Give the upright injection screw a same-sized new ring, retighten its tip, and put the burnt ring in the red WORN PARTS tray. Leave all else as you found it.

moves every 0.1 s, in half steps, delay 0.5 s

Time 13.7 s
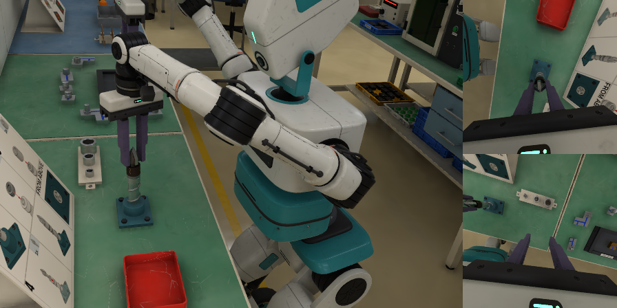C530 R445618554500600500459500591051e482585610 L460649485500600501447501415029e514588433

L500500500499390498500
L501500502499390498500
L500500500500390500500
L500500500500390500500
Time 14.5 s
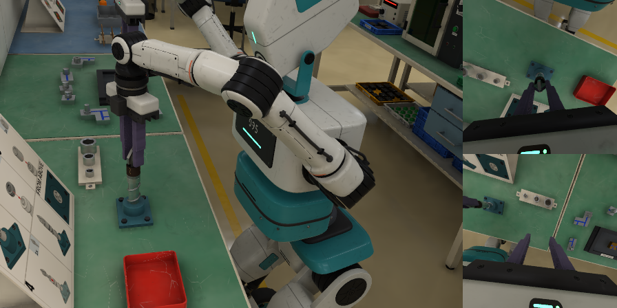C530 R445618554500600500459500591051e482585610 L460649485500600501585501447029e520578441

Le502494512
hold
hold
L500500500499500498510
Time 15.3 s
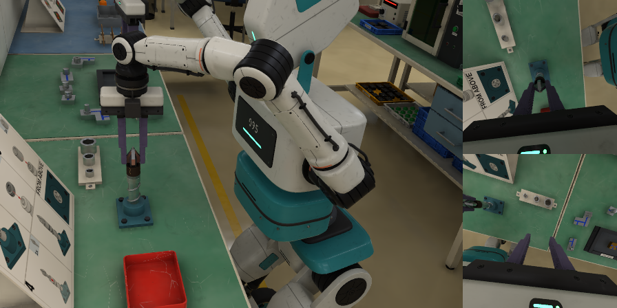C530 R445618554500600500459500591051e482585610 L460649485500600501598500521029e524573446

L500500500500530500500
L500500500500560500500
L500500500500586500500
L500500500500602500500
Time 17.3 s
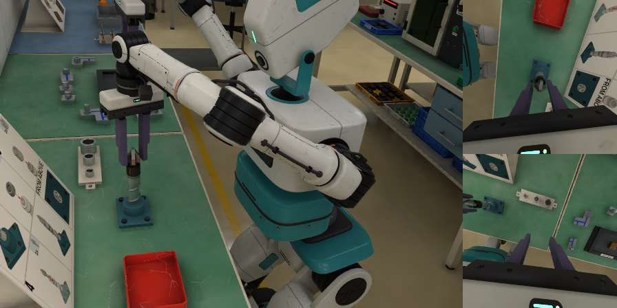C530 R445618554500600500459500591051e482585610 L460649485500600500410500457038e512591432

L501500502500610500500
L500500500500608500500
L500500500499594498500
L500500500499574498500
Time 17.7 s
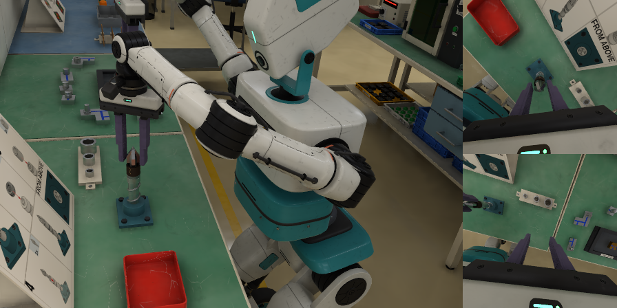C530 R445618554500600500460500591051e482585610 L460649485500600500408500538038e510596431

L500500500500542500500
hold
hold
L500500500500500500462
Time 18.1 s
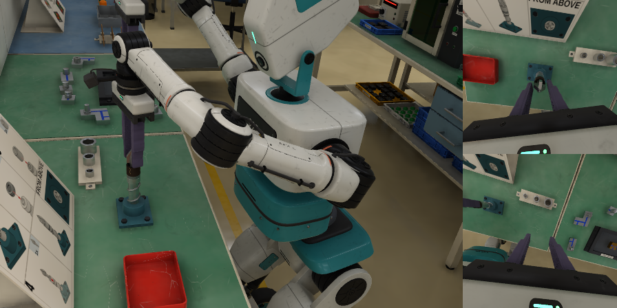C530 R445618554500600500459500591051e482585610 L460649485500600500468500595038e508600430

hold
hold
hold
hold
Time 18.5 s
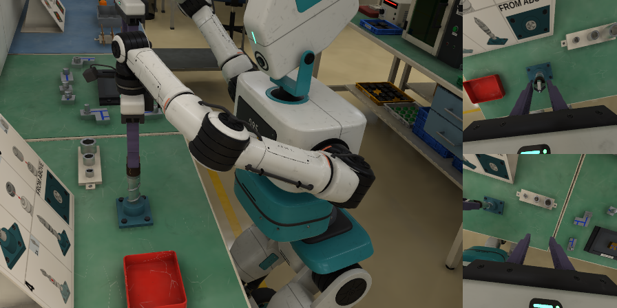C530 R445618554500600500459500591051e482585610 L460649485500600501480500598038e507601430

hold
L501500502500494500500
L501500502500470500500
L501500502500440500500e507484502
L501500502500414500500
L501500502500398500500
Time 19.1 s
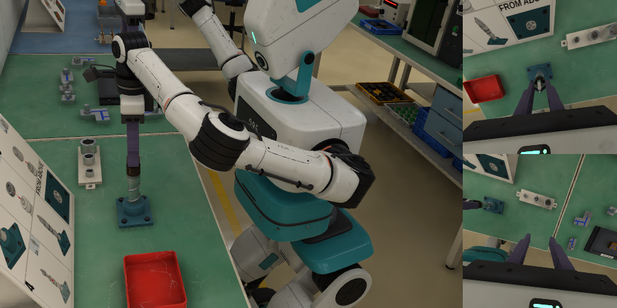C530 R445618554500600500459500591051e482585610 L460649485500600500480500598029e507601430

L501500502500392500500
L501500502500390500500
L501500502500390500500
L501500502500390500500e511476506
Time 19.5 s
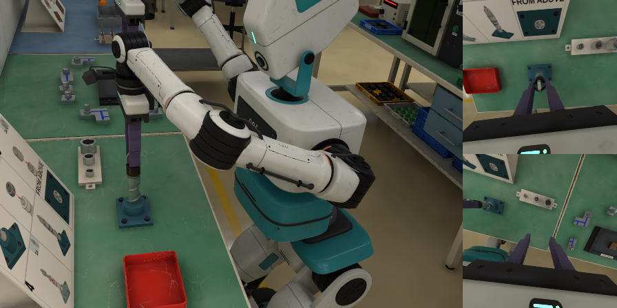C530 R445618554500600500459500591051e482585610 L460649485500600500450500587029e509598431

L501500502500390500500
L501500502500392500500
L501500502500392500500
L501500502500390500500e513474512
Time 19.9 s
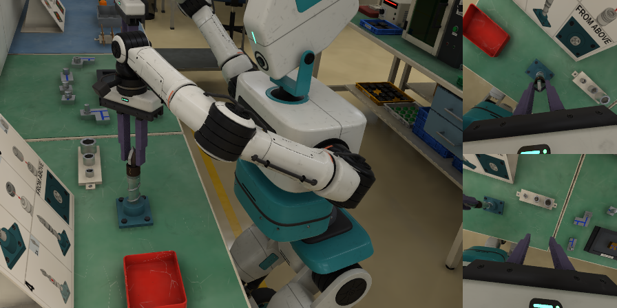C530 R445618554500600500459500591051e482585610 L460649485500600500401500512029e510595431

L501500502500390500500
L500500500500390500500
L500500500500390500500
L501500502500390500500
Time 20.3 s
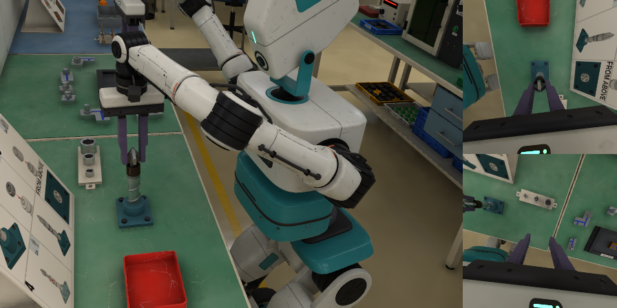C530 R445618554500600500459500591051e482585610 L460649485500600501424500435029e513590432

L501500502500390500500e514474520
L501500502500390500500
L500500500500390500500
L500500500499390498500
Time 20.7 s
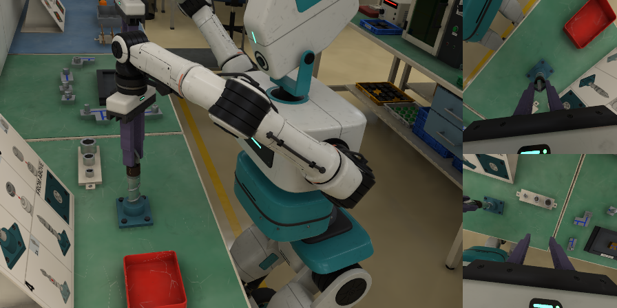C530 R445618554500600500459500591051e482585610 L460649485500600501497501400029e516584435

L500500500499390498500e518476530
L500500500500394500500
L500500500500408500500
L500500500499426498500
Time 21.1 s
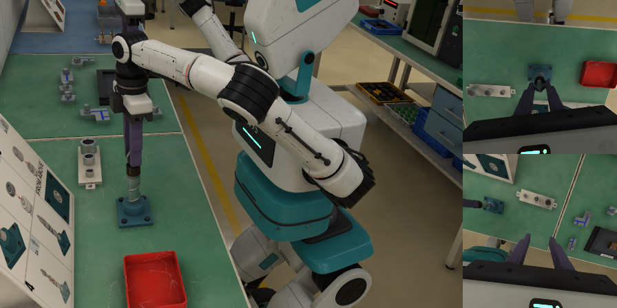C530 R445618554500600500459500591051e482585610 L460649485500600501565501424029e519579439

L500500500499456498500
hold
hold
L500500500500500500510
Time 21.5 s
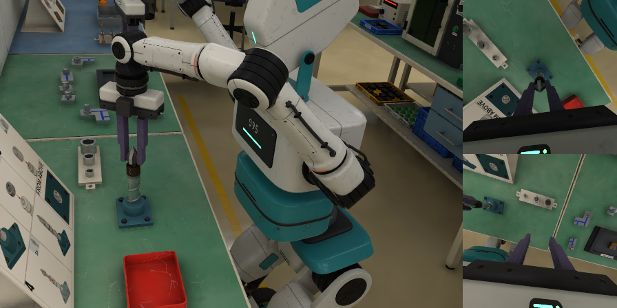C530 R445618554500600500459500591051e482585610 L460649485500600501600500501029e523574444

L500500500500500500509
hold
hold
hold
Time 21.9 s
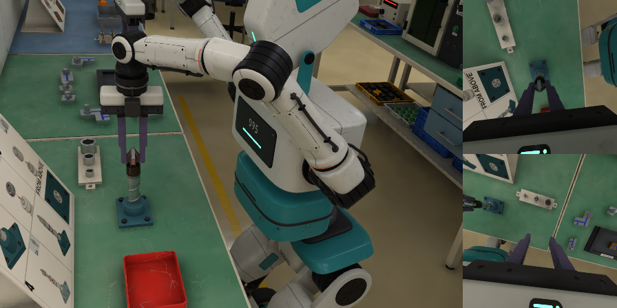C530 R445618554500600500459500591051e482585610 L460649485500600501598500521029e523574446

hold
L500502500500506500500
L500502500500530500500
L500500500500560500500
L500500500500586500500
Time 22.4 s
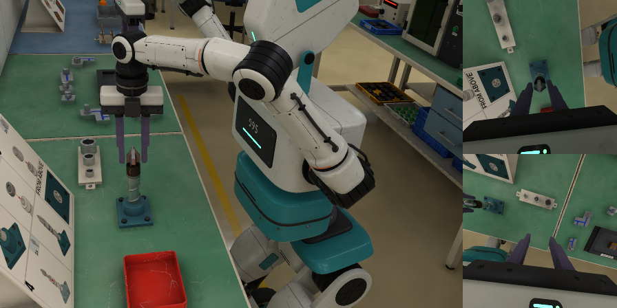C530 R445618554500600500459500591051e482585610 L460649485500600501598500521038e523573446

L500500500500602500500
L500500500500608500500
L500500500500608500500
L500500500500610500500e487518483
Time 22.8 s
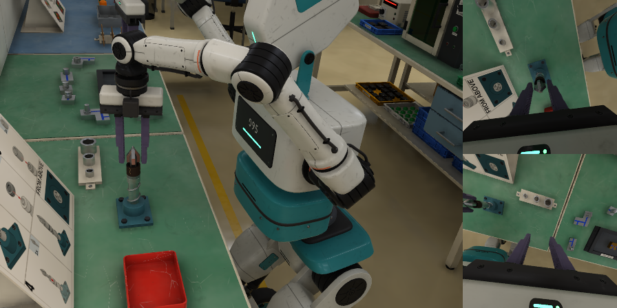C530 R445618554500600500459500591051e482585610 L460649485500600501600500497038e522575444

L500500500500610500500
L500500500500610500500
L500500500500610500500
L500500500500608500500
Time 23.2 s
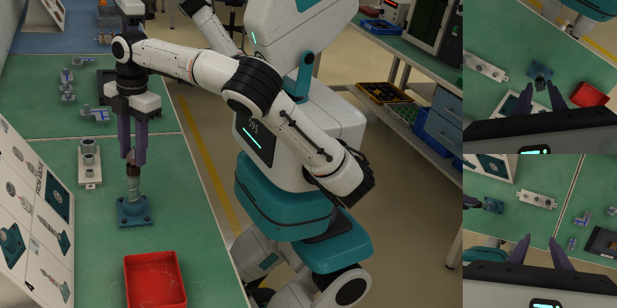C530 R445618554500600500459500591051e482585610 L460649485500600501568500427038e519580438

L500500500500608500500
L500502500500610500500e488520492
L501502502500610500500
L501500502500610500500
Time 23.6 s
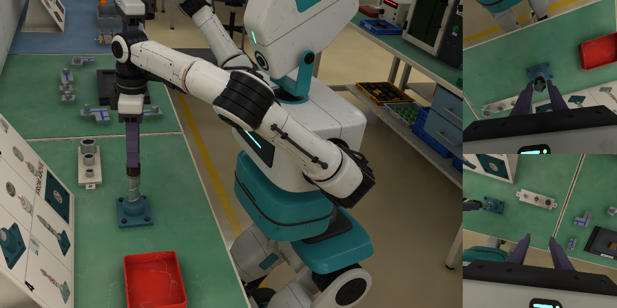C530 R445618554500600500459500591051e482585610 L460649485500600500481500402038e515585435

L500500500500610500500
L499500498499610498500
L500500500499610498500
L500500500500610500500e492514497
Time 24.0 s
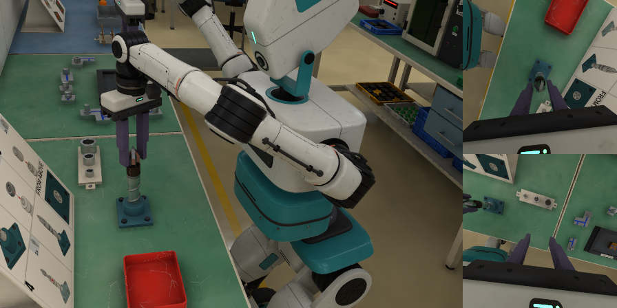C530 R445618554500600500459500591051e482585610 L460649485500600500415500448038e513590433

L500500500500610500500
L500500500500608500500
L501502502499606498500
L500500500499594498500
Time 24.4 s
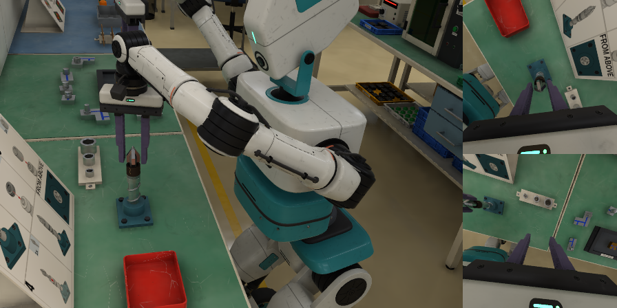C530 R445618554500600500459500591051e482585610 L460649485500600500402500519038e510595431

L500500500500574500500
L500500500500542500500
L500500500500514500500
hold
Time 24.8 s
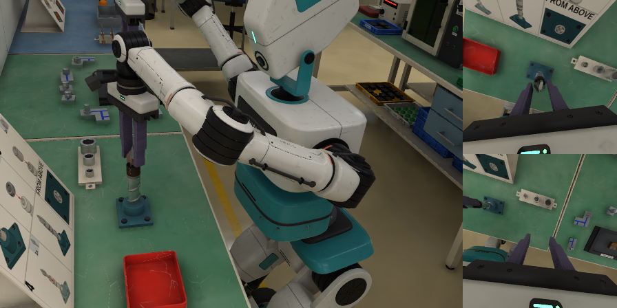C530 R445618554500600500459500591051e482585610 L460649485500600500455500589038e508599431

L500500500500500500462
hold
hold
hold
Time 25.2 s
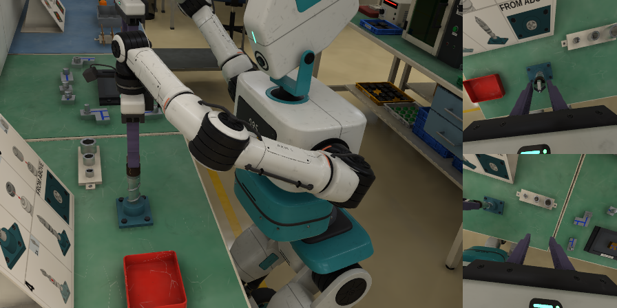C530 R445618554500600500459500591051e482585610 L460649485500600500480500598038e507601431

hold
hold
L501500502500492500500
L501500502500454500500
L501500502500412500500e509480501
